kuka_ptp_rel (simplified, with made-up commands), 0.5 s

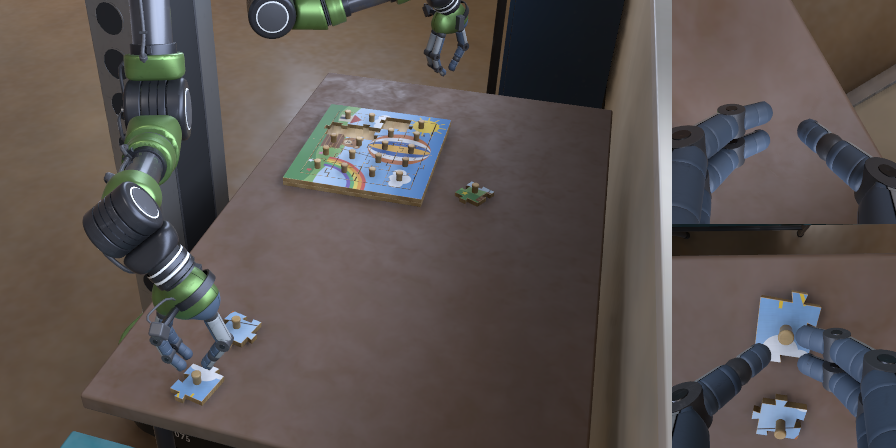R joints 59 11 89 38 -87 109, 383 -589 59, 0 0 -100, -97 -25 0, 18, tips 0 -18 145, 12 17 147, -12 17 147. L joints 35 -13 119 -16 -69 -155, 354 449 81, 0 0 -100, 51 86 0, 18, tips 0 19 146, 12 -17 147, -12 -17 147. Torso joints 660. Base. Camera 928 -1207 852, -38 72 -58, 89 46 0

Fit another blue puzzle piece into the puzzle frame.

R: PTP_REL {A1 0.05, A2 0.10, A3 -4.49, A4 0.22, A5 3.42, A6 -2.77}
R: GRIP(18.1)
